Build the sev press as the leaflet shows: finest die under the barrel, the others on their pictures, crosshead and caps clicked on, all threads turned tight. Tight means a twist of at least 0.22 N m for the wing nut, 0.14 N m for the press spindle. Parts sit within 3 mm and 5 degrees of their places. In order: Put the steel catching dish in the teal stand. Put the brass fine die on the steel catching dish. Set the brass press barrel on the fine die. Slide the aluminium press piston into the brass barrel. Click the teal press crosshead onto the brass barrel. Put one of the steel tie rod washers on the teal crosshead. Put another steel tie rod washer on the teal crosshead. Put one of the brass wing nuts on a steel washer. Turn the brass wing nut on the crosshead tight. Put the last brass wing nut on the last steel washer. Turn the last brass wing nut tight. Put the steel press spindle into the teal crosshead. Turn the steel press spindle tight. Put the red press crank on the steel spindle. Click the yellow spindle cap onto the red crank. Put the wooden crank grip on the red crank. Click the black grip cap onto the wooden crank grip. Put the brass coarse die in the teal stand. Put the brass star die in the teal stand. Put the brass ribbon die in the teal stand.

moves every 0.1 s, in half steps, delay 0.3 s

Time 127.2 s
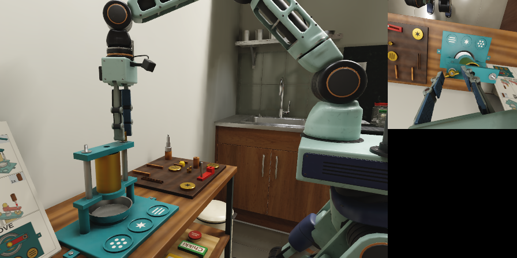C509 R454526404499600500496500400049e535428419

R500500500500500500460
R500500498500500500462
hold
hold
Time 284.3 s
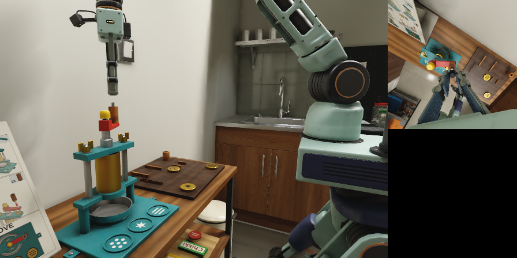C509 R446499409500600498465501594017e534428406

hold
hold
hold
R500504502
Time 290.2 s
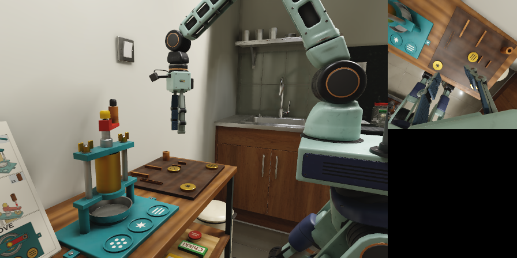C509 R491534456499600499465500594067e555415421

R564562564
R566564564
R564564562
R559564559
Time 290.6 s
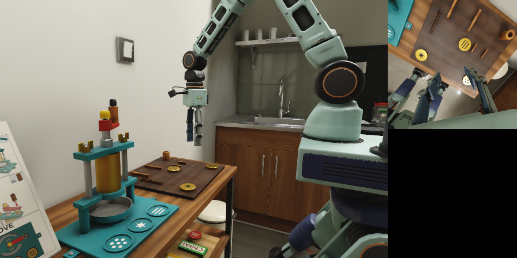C509 R505548470499600500464500593067e553418429

R552566553
R538556537
R523544524
R510530510
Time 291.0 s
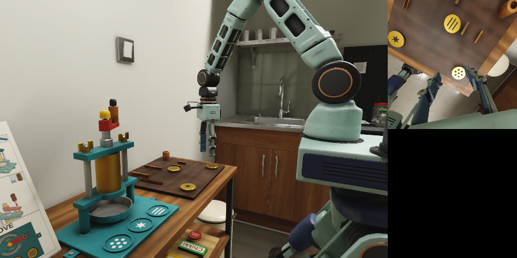C509 R517562483499600500464500593067e551423441

R505520505
hold
hold
hold
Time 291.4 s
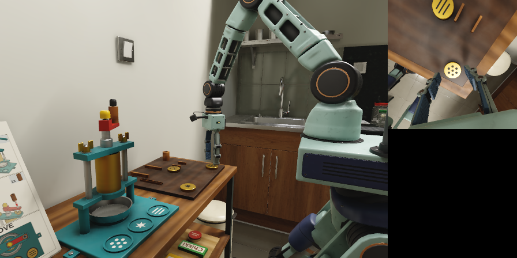C509 R521570487499600500464500593067e550427446

R498512498502500502500
R498522498
R500522498
R500516500
hold
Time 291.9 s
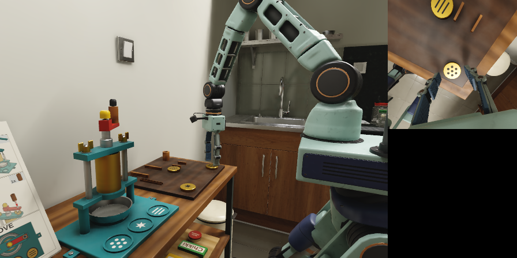C509 R521572486499600501464498593067e549429447

hold
R500500500500502500460
R500500500500502500460
R500500500500500500460
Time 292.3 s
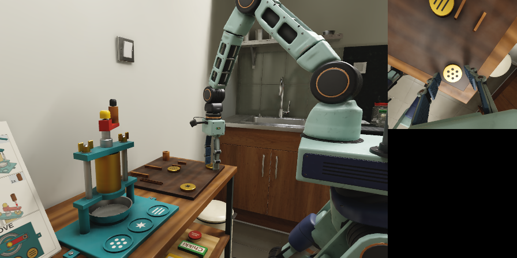C509 R520574486499600501464498593067e548430448

R500500500500498500460
R500500500500500500460
R500500500500500500490
R500500500500500500490
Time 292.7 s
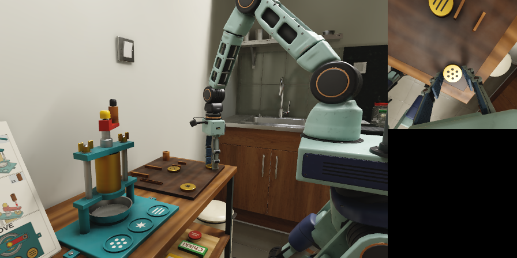C509 R520574486499600501465498594051e548430448

R500500500500500500490
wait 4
R499484496
R493468487
R480462463
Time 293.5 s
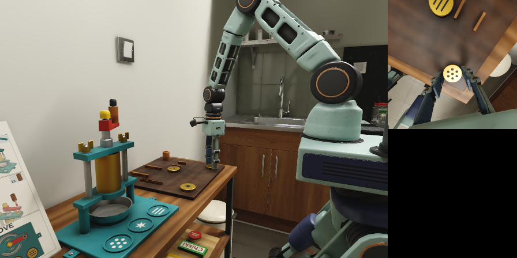C509 R520574486499600501465498594050e548430448

R468466435
R459474419
R455482409
R451490404
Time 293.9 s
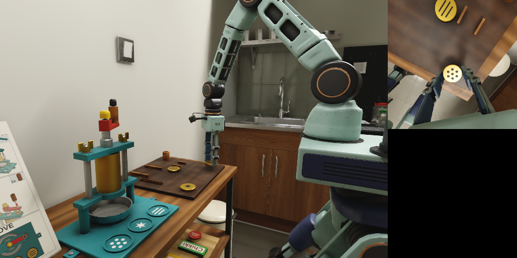C509 R518568481498600501465498594050e549425440

R452494406500502498500
R450494404e479496437
R451492404e483498438
R451492404e488498443
